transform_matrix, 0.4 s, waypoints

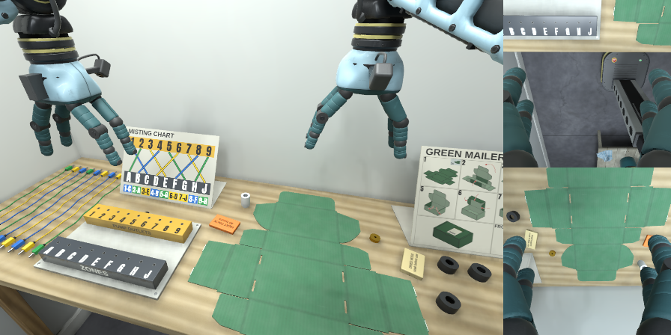R 534 -43 419, 0 0 -100, 0 100 0, 112, tips 19 -66 131, 19 66 131, -19 66 131, -19 -66 131. L 433 378 402, 0 0 -100, 0 -100 0, 112, tips 19 66 131, 19 -66 131, -19 -66 131, -19 66 131. Base. Head 14 31. Camera 148 26 586, 83 21 -52, 25 -97 0
right matrix: -1.000 0.000 -0.005 0.534 0.000 1.000 -0.004 -0.043 0.005 -0.004 -1.000 0.419; gripper: 0.112; thumb: 0.019 -0.066 0.131; index: 0.019 0.066 0.131; middle: -0.019 0.066 0.131; ring: -0.019 -0.066 0.131
left matrix: 1.000 0.001 -0.005 0.433 0.001 -1.000 -0.003 0.378 -0.005 0.003 -1.000 0.402; gripper: 0.112; thumb: 0.019 0.066 0.131; index: 0.019 -0.066 0.131; middle: -0.019 -0.066 0.131; ring: -0.019 0.066 0.131
base: 0.000 0.000 0.000
head: 0.248 0.539

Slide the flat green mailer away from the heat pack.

right matrix: -1.000 0.000 0.000 0.529 0.000 1.000 -0.001 -0.045 0.000 -0.001 -1.000 0.420
left matrix: 1.000 0.000 0.000 0.429 0.000 -1.000 -0.001 0.376 0.000 0.001 -1.000 0.404
base: -0.001 0.000 -0.001
